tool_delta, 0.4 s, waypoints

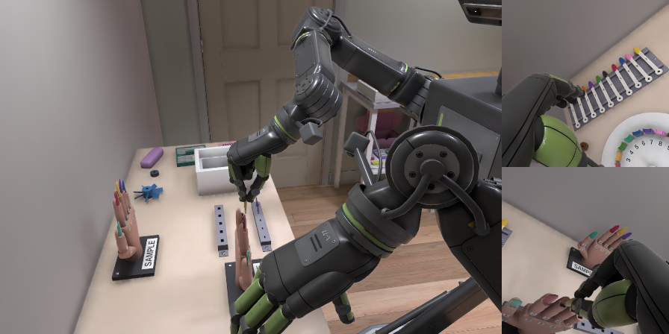R -22 363 562, -13 99 -2, -99 -12 3, 0, tips 15 38 125, 17 50 125, 6 45 63, -10 42 56, -22 41 51. L 39 339 264, 0 100 0, 99 0 13, 96, tips 15 12 123, 21 -106 124, 4 -106 125, -13 -107 122, -28 -104 102. Base. Camera 609, -1 47 88, 100 3 0

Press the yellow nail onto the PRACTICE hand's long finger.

R501505507504499504500t503514495i500494497m500500500r500501499l500500500 L500500500500500500500 B500500500
